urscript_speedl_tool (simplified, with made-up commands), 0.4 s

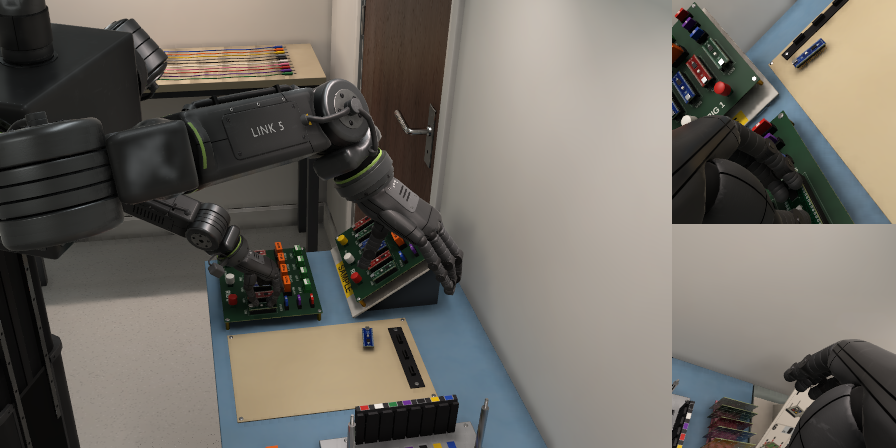R 96 519 726, 0 100 0, 97 0 -24, 81, tips 13 -10 103, 18 89 104, 3 90 105, -11 90 102, -24 88 86. L -115 975 1242, 0 100 0, -98 0 -19, 14, tips 12 -27 105, 20 -53 106, 5 -53 106, -8 -34 55, -18 -33 50. Base. Camera 1020, 2 54 84, 100 -3 0

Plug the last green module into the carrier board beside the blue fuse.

right: speedl(in_tool([0.001, -0.001, 0.000, 0.00, 0.00, 0.00]), a=5)
right: rq_move(0)
right: set_thumb([0.000, 0.000, 0.000])
right: set_index([0.000, 0.000, 0.000])
right: set_middle([0.000, 0.000, 0.000])
right: set_ring([0.000, 0.000, 0.000])
right: set_little([0.000, 0.000, 0.000])
left: speedl(in_tool([-0.001, 0.000, 0.000, 0.00, 0.00, 0.00]), a=5)
left: rq_move(202)
left: set_thumb([0.000, 0.000, 0.000])
left: set_index([0.002, 0.005, 0.000])
left: set_middle([0.000, 0.003, -0.002])
left: set_ring([0.000, 0.000, 0.000])
left: set_little([0.000, 0.000, 0.000])
set_base([0.000, 0.000, 0.000])
